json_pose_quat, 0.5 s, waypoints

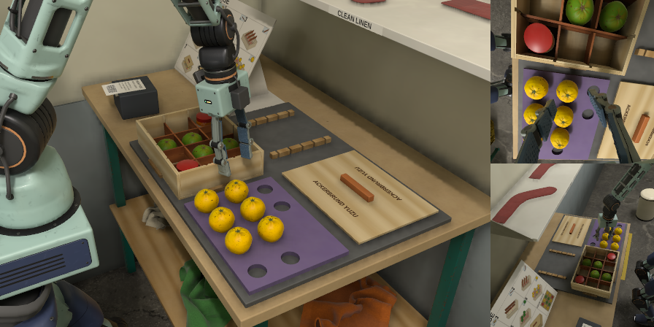R 436 58 121, 11 -8 -99, 91 41 7, 63. Base. Camera 3 -767 700, 41 74 -54, 87 -49 0
{"arm": {"position": [0.436, 0.058, 0.121], "rotation": [0.067, 0.545, 0.836, -0.002], "gripper": 0.063}, "base": [0.000, 0.000, 0.000]}

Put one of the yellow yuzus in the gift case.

{"arm": {"position": [0.436, 0.045, 0.099], "rotation": [0.077, 0.465, 0.882, -0.006]}}
